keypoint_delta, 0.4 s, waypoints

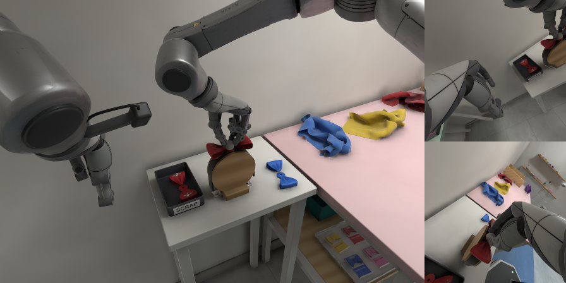R 16 352 524, 0 100 1, 90 0 44, 8, tips 16 37 134, 26 61 136, 7 61 135, -11 46 60. L -191 284 307, 0 100 0, 42 0 -91, 19, tips 16 -26 122, 17 -75 123, 7 -47 80, -11 -43 71. Base. Camera 520, -4 56 83, 100 7 0

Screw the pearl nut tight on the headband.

R498502500509499520495499479t501516495i498492497m499492496r500500500 L500500500499500504502500496t500500500i500500500m500500500r500500500 B500500500
